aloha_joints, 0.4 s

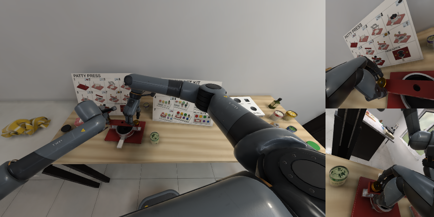R joints 71 27 -66 72 112 -82 -83, 533 35 126, 0 1 -100, -71 70 1, 30, tips 17 25 123, 26 76 125, 6 67 124, -13 41 67. L joints 34 57 -52 116 26 -77 78, 581 196 126, 1 -2 -100, -97 -25 0, 30, tips 16 -21 124, 25 -68 125, 6 -67 125, -13 -40 67. Torso joints 791. Base. Camera 125 -20 644, 65 -18 -74, -27 -96 0
[0.598, 1.001, -0.901, 2.022, 0.446, -1.343, 1.362, 0.31, 0.016, -0.021, 0.124, 0.025, -0.068, 0.125, 0.006, -0.067, 0.125, -0.013, -0.040, 0.067, 1.234, 0.475, -1.148, 1.257, 1.951, -1.434, -1.444, 0.31, 0.017, 0.025, 0.123, 0.026, 0.076, 0.125, 0.006, 0.067, 0.124, -0.013, 0.041, 0.067, 0.791, 0.000, 0.000, 0.000]

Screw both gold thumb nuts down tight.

[0.602, 0.996, -0.903, 2.013, 0.447, -1.342, 1.360, 0.06, 0.020, -0.054, 0.114, 0.024, -0.053, 0.121, 0.006, -0.054, 0.120, -0.013, -0.040, 0.064, 1.236, 0.471, -1.149, 1.240, 1.946, -1.437, -1.450, 0.17, 0.018, 0.037, 0.120, 0.025, 0.069, 0.123, 0.006, 0.061, 0.122, -0.013, 0.041, 0.065, 0.791, 0.000, 0.000, 0.000]
